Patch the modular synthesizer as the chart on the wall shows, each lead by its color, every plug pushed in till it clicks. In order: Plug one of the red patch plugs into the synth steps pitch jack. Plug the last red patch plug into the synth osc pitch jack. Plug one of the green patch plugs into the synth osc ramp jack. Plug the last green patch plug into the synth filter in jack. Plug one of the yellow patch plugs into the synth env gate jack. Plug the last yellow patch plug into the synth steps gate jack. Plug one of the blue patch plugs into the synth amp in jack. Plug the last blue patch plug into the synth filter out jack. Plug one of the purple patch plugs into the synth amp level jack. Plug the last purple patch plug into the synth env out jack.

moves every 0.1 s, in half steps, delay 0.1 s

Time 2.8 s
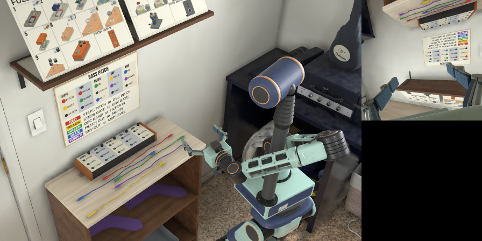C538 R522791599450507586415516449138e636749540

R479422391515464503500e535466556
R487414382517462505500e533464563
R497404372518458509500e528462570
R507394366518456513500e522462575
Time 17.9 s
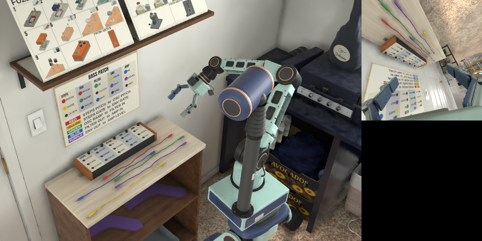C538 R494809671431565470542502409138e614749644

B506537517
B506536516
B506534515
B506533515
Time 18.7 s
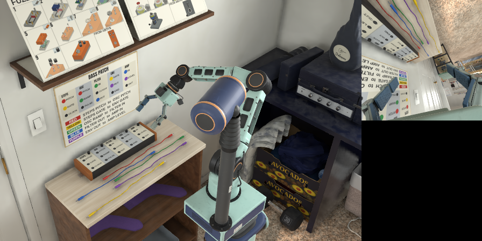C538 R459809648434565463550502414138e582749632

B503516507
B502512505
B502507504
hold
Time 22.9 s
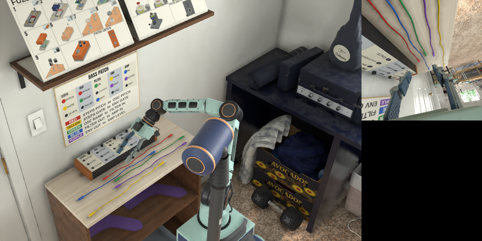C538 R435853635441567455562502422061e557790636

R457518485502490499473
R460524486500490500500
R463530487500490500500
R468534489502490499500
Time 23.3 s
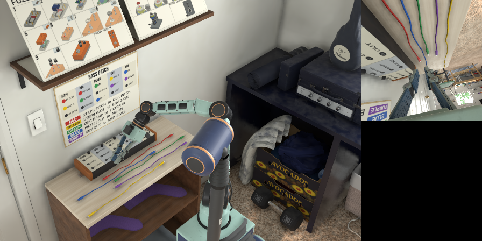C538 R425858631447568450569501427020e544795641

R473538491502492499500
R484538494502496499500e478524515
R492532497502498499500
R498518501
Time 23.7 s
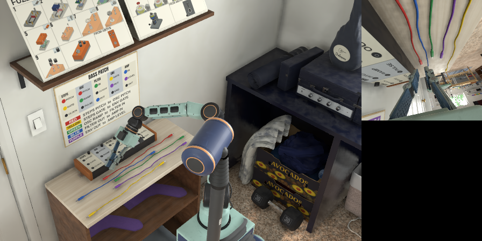C538 R420865630450569448572500431020e539799644

R500506500500500500500
hold
hold
hold
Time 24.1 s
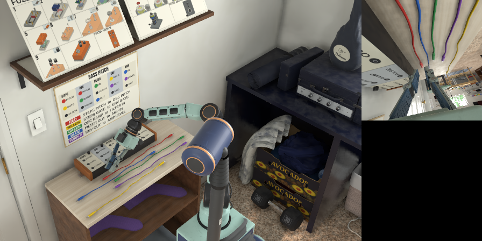C538 R420867630450569448573500431020e538800645

R488506484500500500495
R476516469500502500500
R479528470
R490532483
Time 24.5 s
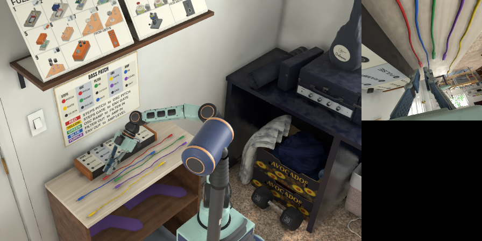C538 R417870626450569448572500431015e536800644

R495530494
R499524498
R500514500
hold
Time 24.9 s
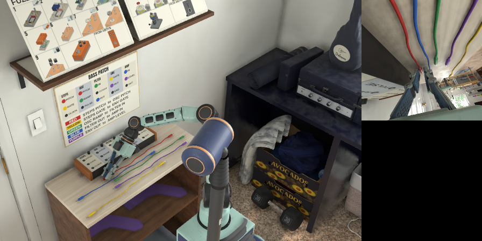C538 R416875624450569448572501431015e534802645

R500504500500500500485
hold
hold
hold
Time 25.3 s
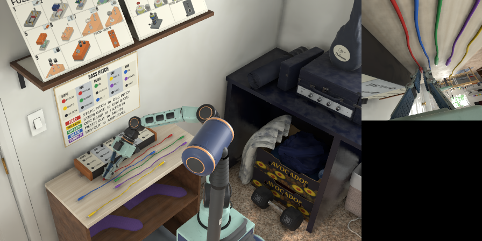C538 R416875624449569448572501431009e534802645

hold
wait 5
R499484494502500499500
R496464487504498500500e504480489
R493452481514494507500e507466481
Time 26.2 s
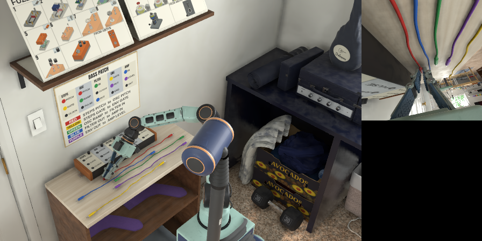C538 R415873623449569449572501431009e535800644

R494454478523490511500e511456472
R494456474529488515500
R492460475531486514500
R492462473530486512500
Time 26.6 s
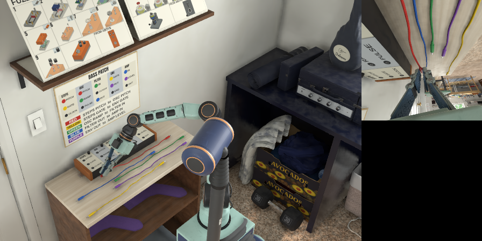C538 R414863618447574458576520438009e537790637

R492466475531484509500
R491466476531484509500
R489468477533482509500
R487468477533482509500
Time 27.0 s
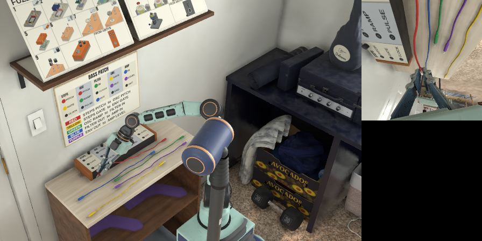C538 R412855613445578470580538454009e536780628

R486470480532482507500
R486472485531480505500
R483476488531480505500
R481478493531480505500e484482472
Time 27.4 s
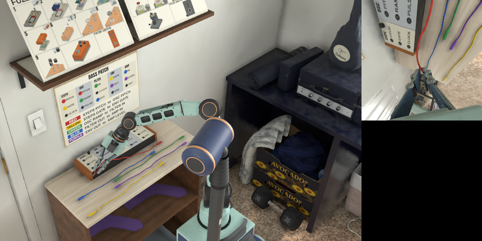C538 R409849609445582481583551477009e533774619

R482480495532480502500e484486476
R481482502530480503500
R479484508530478503500
R480488514530478503500
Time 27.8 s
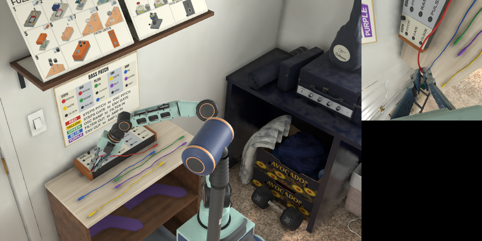C538 R405845608445583491583555500009e530772616

R479488517530480503500
R481492520532480502500
R481496525531478501500
R479496530531478501500
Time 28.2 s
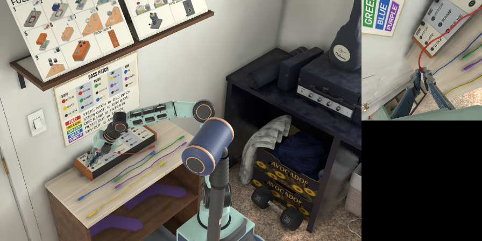C538 R401843611444583502581553526009e527770613

R481498534531480501500
R481502534531480501500
R481504535531480501500
R484506536532482498500e487504500
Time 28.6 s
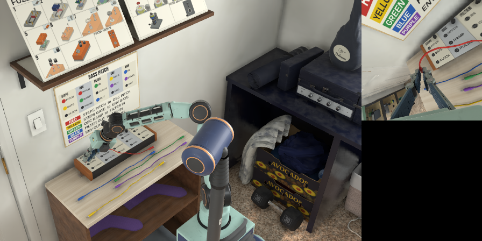C538 R397843618443581513574544550009e523771612

R485506538534482497500
R485510538532482498500
R486512536531482496500
R488514535533484495500
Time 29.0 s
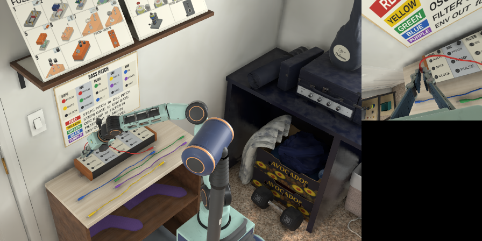C538 R393844626442578524567528569009e520772612

R489516532534486493500
R491520531530488492500
R490526534523490493500
R492532530513494496500
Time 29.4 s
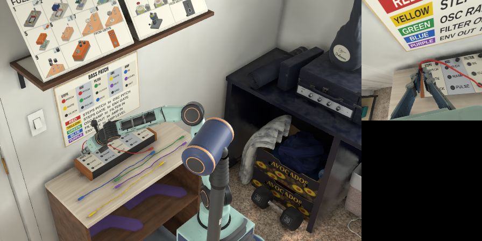C538 R390848633443574536559507580009e515772610

R496532520506498499500
R500520509
hold
hold
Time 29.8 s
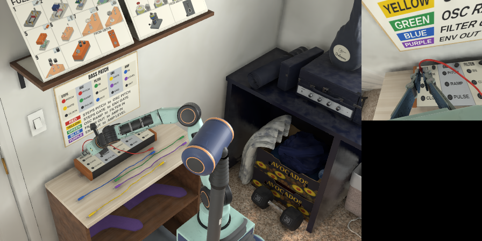C538 R389854638443572539557500582009e512774612

hold
hold
R499504494499500503500
R498508487496500506500e502500504
R497510490
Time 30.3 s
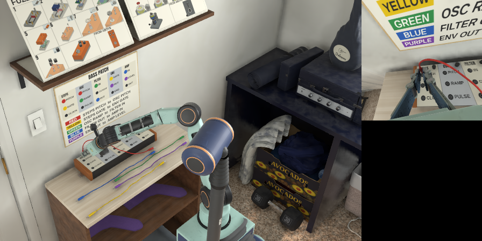C538 R389855637442572539557502582009e512774611

R499510498
R500512500
R500510500
R500508500
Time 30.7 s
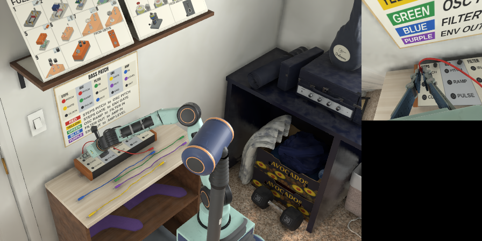C538 R389857636441571538557503582009e512774612

R500508500
R500512500
R500514500
R503516501499500498500
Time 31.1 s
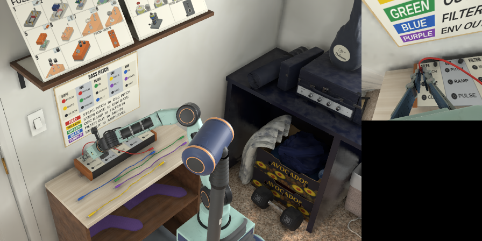C538 R389859636441571538557503582009e511775612

R503520501
R501520502498500496500
R503522501497502495500
R504524503
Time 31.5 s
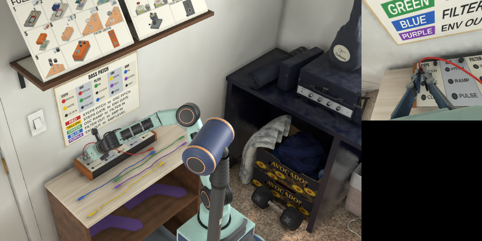C538 R389860636441571538557503582009e511775613

R504526503497500495500
hold
hold
hold
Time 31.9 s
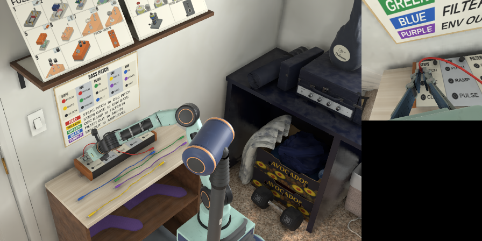C538 R389861636442572538557503582009e510776613

hold
hold
R501510502499502498500
R500502500500500500510
R500500500500500500508
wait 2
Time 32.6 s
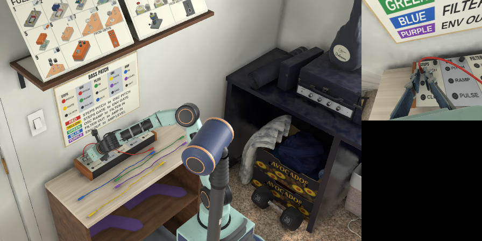C538 R389862636441571538557503582017e511775612

R502498499
R512484492
R527468483
R543450473504498498500e546466467
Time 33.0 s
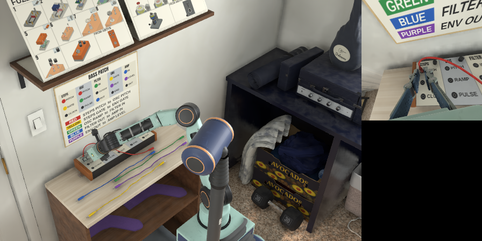C538 R390860636442572538557503582017e512774611

R552438469505496493500
R547444473510492484500
R540456481517488476503
R533468491522486472500
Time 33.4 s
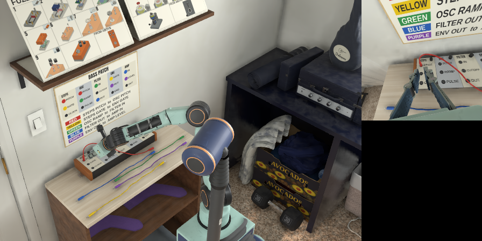C538 R400848630444573540554496584017e522767603

R532472498521484470500
R529478501518482469500
R531484509518482469500e501502506
R531490514517484470500e499504512
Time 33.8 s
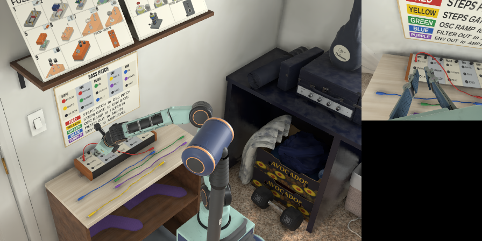C538 R407842629454577545541473587020e524765600

R532494520514484469500
R534496524514482469500
R536498525513480467500
R537498527511482468500
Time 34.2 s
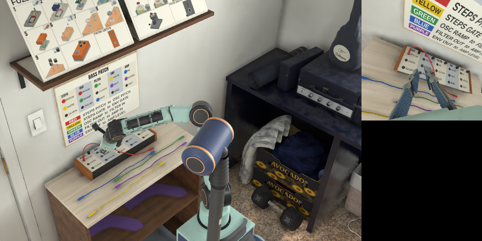C538 R414841633466580549521455587020e524765602

R539500530511482468500
R543502530511482468500
R544502532509482469500e502506514
R544504532509484467500
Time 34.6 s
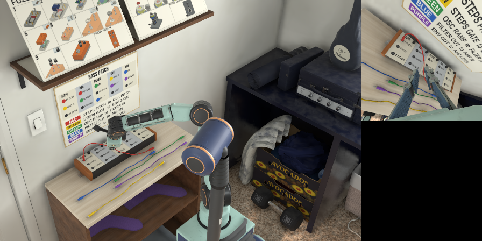C538 R423841639478582553496446584020e524766603

R546506536508484465500
R547508533506484466500
R548510535506484466500
R548514535505486464500
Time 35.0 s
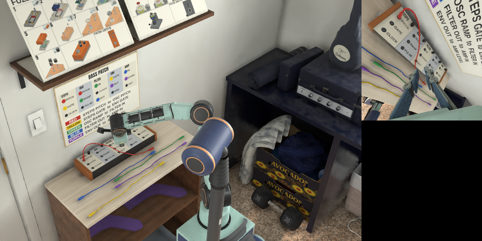C538 R434842647493583556469445578020e525767606

R548516535505488464500e490514520
R545518534502488463500e485516525
R542520533502490463500e481518525
R540522532502492462500
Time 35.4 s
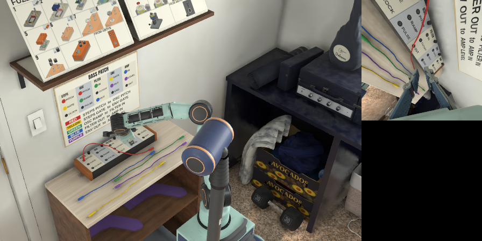C538 R444846655510581558448455572020e522770611

R536526529500494462500
R534528528497496461500
R530532526495496462500
R523534525492498464500
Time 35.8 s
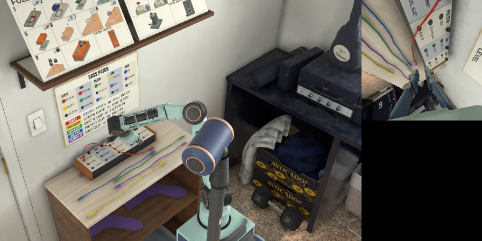C538 R451851660528576558435470570020e517775616

R522536523489498463500
R518542520489500468500
R515546517492500473500
R511544515494500483500e471524509
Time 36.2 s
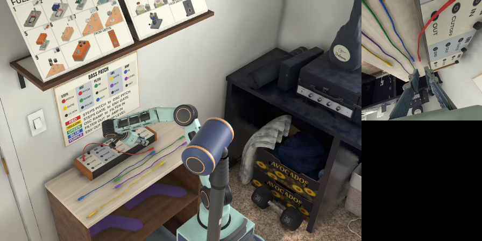C538 R456859666546571553429493571020e508784622

R509538509e485510501
R506522504
hold
hold
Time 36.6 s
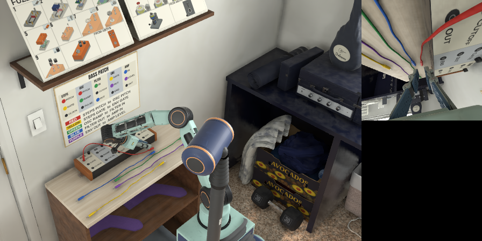C538 R458867668552568551429501571020e504788624

hold
hold
R510504511501500502495
R518510520502502504500
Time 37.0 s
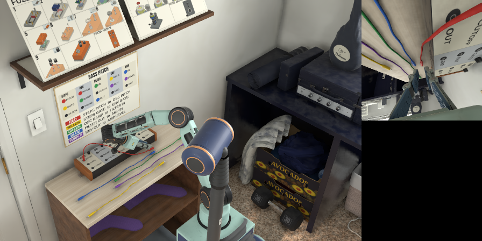C538 R459868668551569552429500570018e505787624

R522520523
R516528519500502504500
R510528511
R504522505
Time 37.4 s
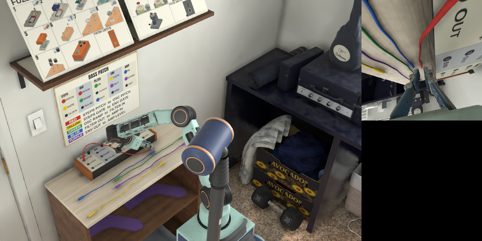C538 R463873673550570551430498572015e507788626

R500520500
R500518500
R500510500
hold
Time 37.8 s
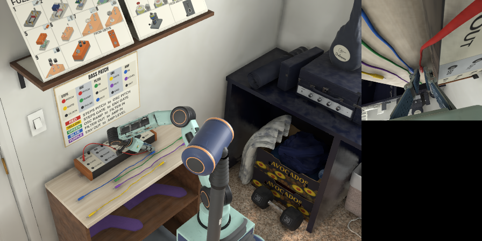C538 R463876673550570551430498572015e506789626

R500502500500500500485
hold
hold
hold
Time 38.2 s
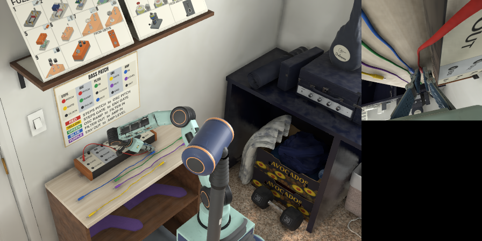C538 R463876673550569551430498572009e506789627

hold
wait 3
R494482496501500502500
R487464495503502507500e509486491
R484456494508506516500
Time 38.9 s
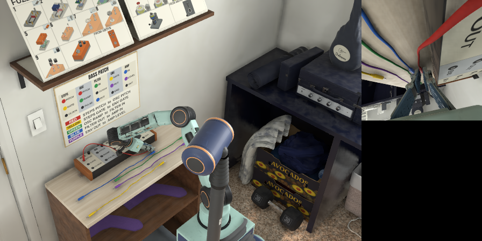C538 R462875672550570551430497572009e506788626

R485464496513512523500
R481466493514514529500
R480468492513514532500
R480468492512516534500
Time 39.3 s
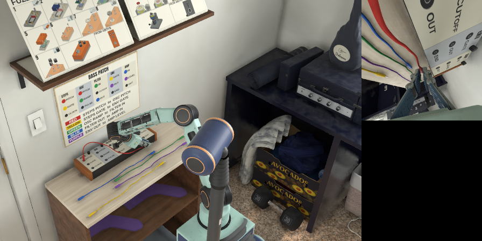C538 R458866671541574554439478576009e511781621

R476470492511516532500
R473470491508516531500
R472468491509518533500e520482486
R471470490507518534500
